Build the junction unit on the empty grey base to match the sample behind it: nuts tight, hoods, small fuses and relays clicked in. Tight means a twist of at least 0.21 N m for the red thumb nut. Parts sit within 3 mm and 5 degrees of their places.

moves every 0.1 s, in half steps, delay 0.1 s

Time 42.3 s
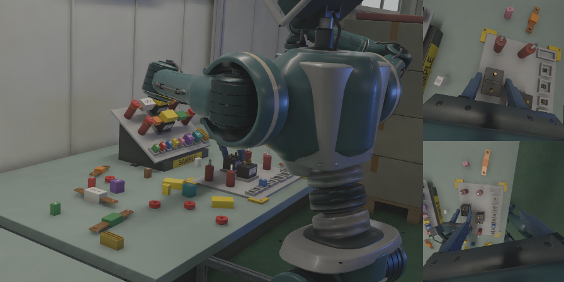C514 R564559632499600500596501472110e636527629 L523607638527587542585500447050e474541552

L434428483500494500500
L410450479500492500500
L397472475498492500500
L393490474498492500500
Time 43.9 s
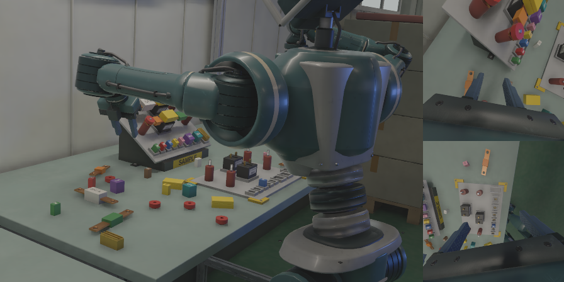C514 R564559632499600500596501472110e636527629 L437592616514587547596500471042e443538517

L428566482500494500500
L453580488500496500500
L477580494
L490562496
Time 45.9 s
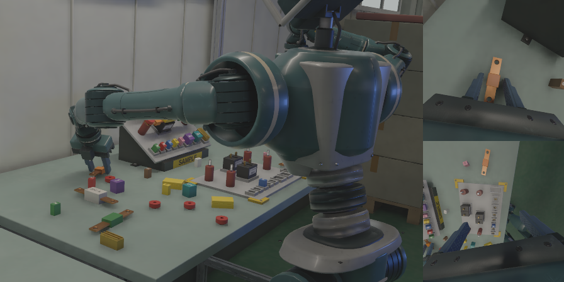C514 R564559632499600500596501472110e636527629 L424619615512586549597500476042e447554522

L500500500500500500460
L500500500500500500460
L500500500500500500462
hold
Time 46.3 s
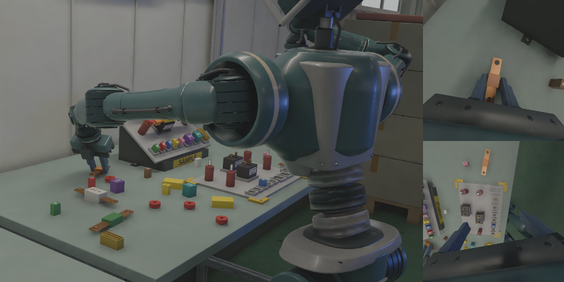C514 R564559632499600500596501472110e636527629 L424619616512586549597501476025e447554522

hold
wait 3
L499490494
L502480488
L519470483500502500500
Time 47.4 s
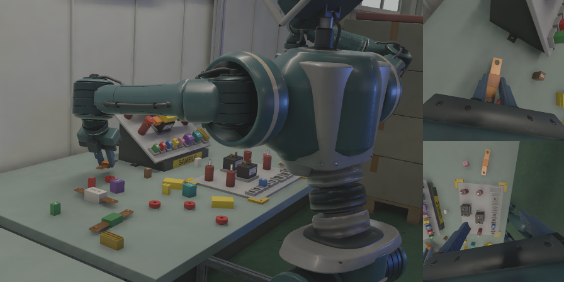C514 R564559632499600500596501472110e636527629 L435612610513587548596501472024e441546511

L602472474498512500500
L603474480498512498500
L604476483498510498500
L605478489498510500500
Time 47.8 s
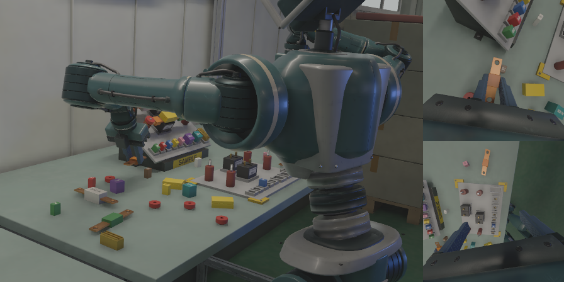C514 R564559632499600500596501472110e635527629 L454607605517587547594501465024e439540508

L608480493500510500500
L608482497500510500500
L608482499500510498500
L607484501500510498500e518478541
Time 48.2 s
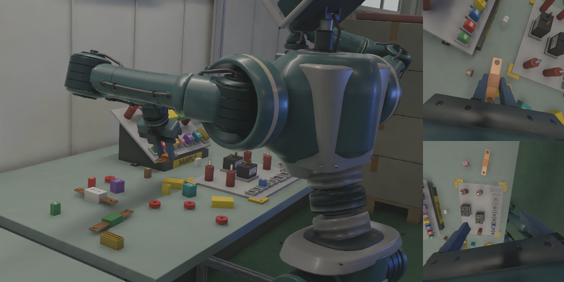C514 R564559632499600500596501472110e635527629 L477602603520587545591501459024e441536512

L609482504500508500500
L607482503500508500500
L607486501500510498500
L605484501500510498500
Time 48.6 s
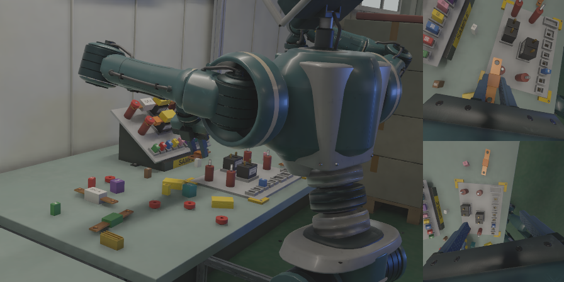C514 R564559632499600500596501472110e636527629 L500599604523587543588500453024e446531522

L601486502500508500500
L582502509500506500500
L563520514e533506544
L538526516500502498500
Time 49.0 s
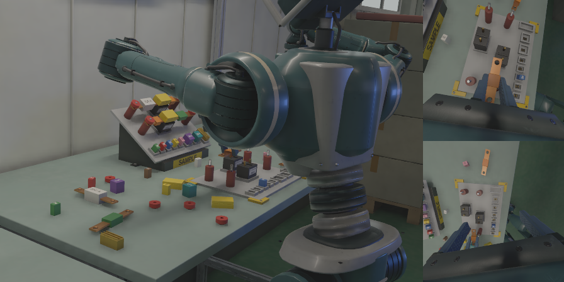C514 R564559632499600500596501472110e636527629 L522598605526587542585500448024e456531536

L518524513
L505514507
L500504502
hold
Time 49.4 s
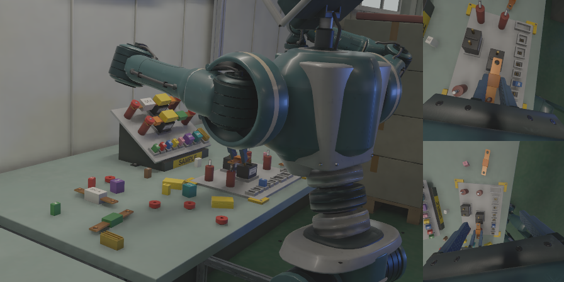C514 R564559632499600500596501472110e636527629 L526602608526587542585500447024e458533538

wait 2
L500502500
L498506498
L498510498502500500500
L500510498
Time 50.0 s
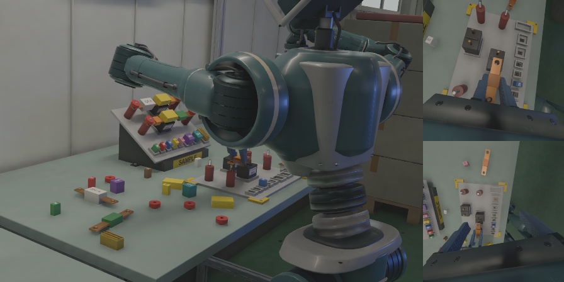C514 R564559632499600500596501472110e636527629 L526603607526587542585500447024e457533538

L500512500
L500512500
L500510500
L500510500
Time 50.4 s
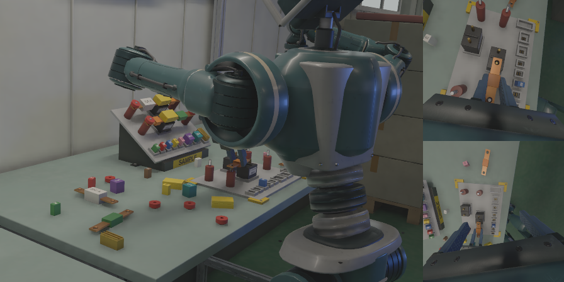C514 R564559632499600500596501472110e636527629 L525605607526587543585500447024e457535538

L500510500
L500510500
L500510500
L502510500
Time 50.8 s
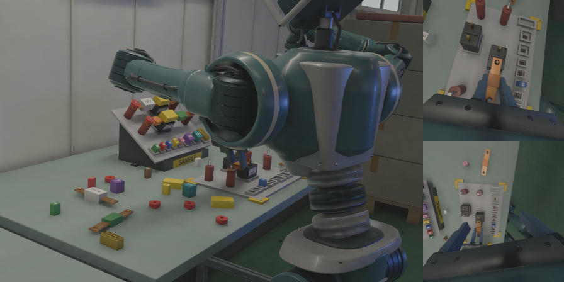C514 R564559632499600500596501472110e636527629 L525607607526587543585500447024e458536539

L502508500
hold
hold
L500500500
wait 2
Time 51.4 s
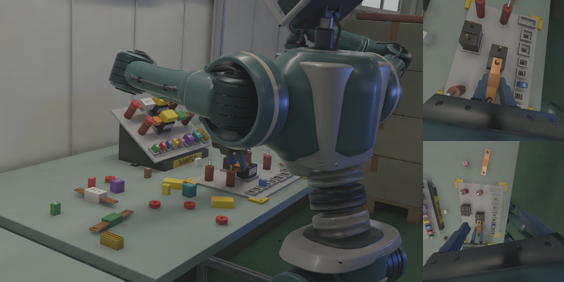C514 R564559632499600500596501472110e636527629 L526608608526587543585500447024e458537539

hold
L500500500500500500512
hold
hold
hold
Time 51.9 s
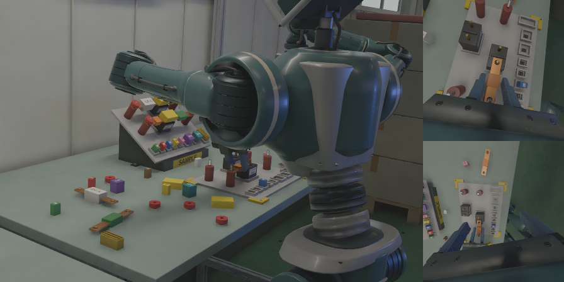C514 R564559632499600500596501472110e636527629 L526608608526587543585500447036e458537539

L498498498
L495490491
L487476482500502502500
L472456471499506506500
L452448460498514510512
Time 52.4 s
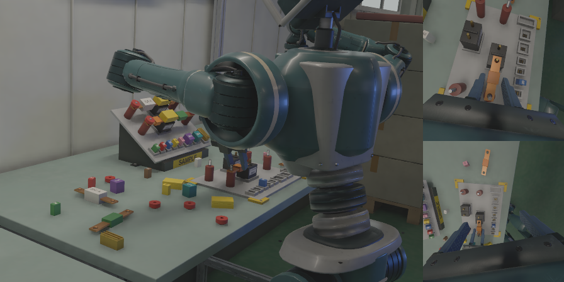C514 R564559632499600500596501472110e636527629 L524605605526587542584501446036e455533535

L427460450497526518500
L411476447498536524500
L401492447498544526500
L399500449495548528500e467484430
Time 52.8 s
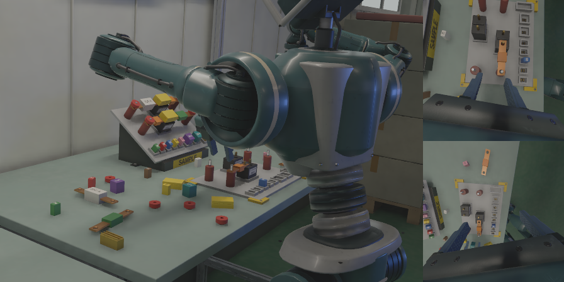C514 R564559632499600500596501472110e636527629 L511597596522590538574510433048e448527525

L397504451494550525500e473488433
L398502453494550525500
L397504451494550525500
L399502451492550523500
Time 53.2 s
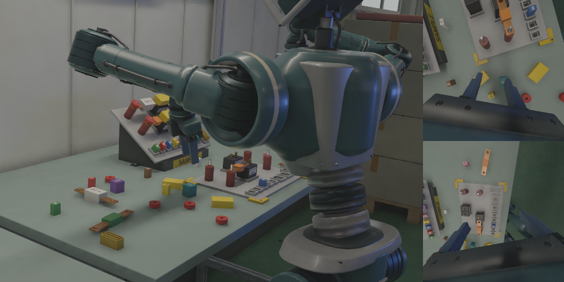C514 R564559632499600500596501472110e636527629 L486597584516595526538519409048e441525506

L397502451492550521500
L397502451491552519500
L397502449489552518500e494500452
L399502451489552518500e496498461
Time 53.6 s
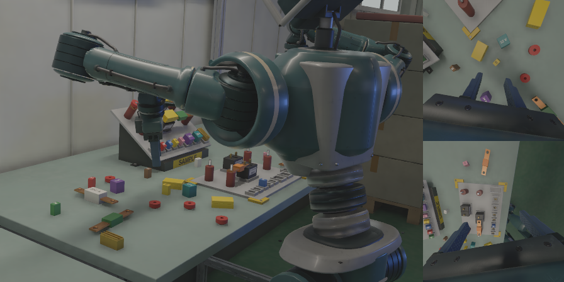C514 R564559632499600500596501472110e636527629 L467597574510598517504517401048e438526496

L399500451489552516500e498500465
L401506451488552514500
L408520455488548512500
L425538463489538508500
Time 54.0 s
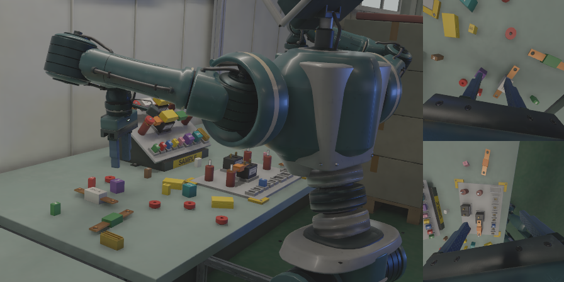C514 R564559632499600500596501472110e636527629 L443599562503600505461506408048e437527487

L451556476493526505500
L472564485495516503500
L489552494
L498530500500502502500
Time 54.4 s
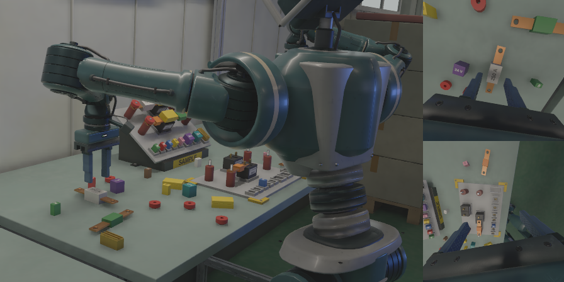C514 R564559632499600500596501472110e636527629 L434609557501600500446500416048e437532487

L502512500
hold
hold
L500506500
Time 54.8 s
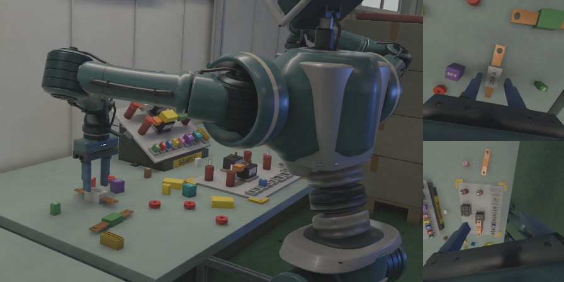C514 R564559632499600500596501472110e636527629 L434613557500600500445500416048e436533487

L500514500
L500526502
L502532502e500506512
L502528502
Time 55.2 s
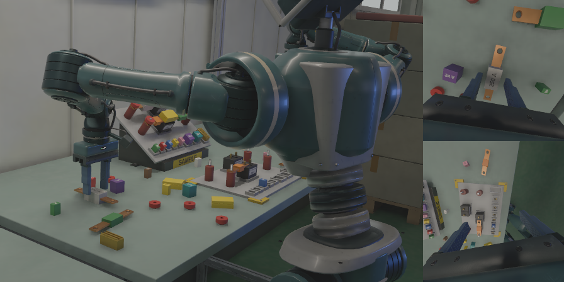C514 R564559632499600500596501472110e636527629 L434617558500600500445500416048e436535489

L500518500
hold
L500502500
L500500500500500500460
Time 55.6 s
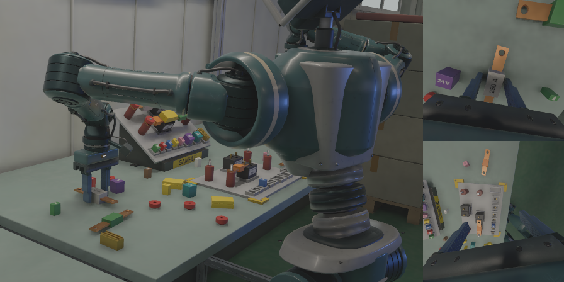C514 R564559632499600500596501472110e636527629 L434620558500600500445500416048e436536490

L500500500500500500460
L500500500500500500460
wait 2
L500500500500500500460
hold
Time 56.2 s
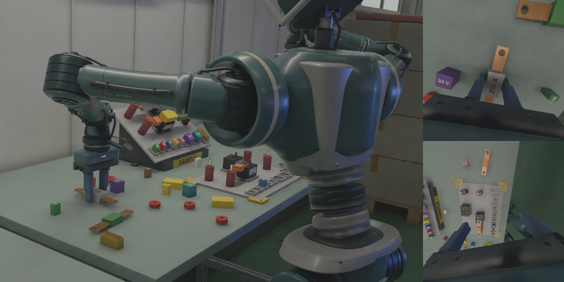C514 R564559632499600500596501472110e636527629 L434620558500600500445500416032e436536490

hold
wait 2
L500488500
L502472502500498500500
L513450510500492500500
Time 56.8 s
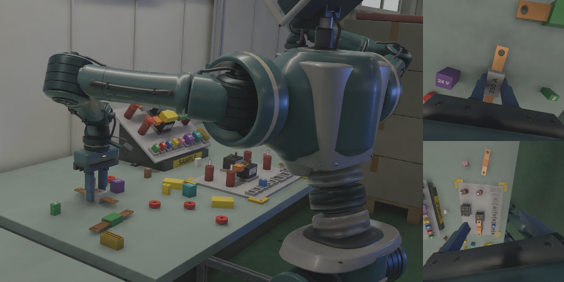C514 R564559632499600500596501472110e636527629 L434618558500600500445500416029e436535489

L527438521500482500500
L553444537500468500500
L573458550500456500500
L585468561500450500500e513474569
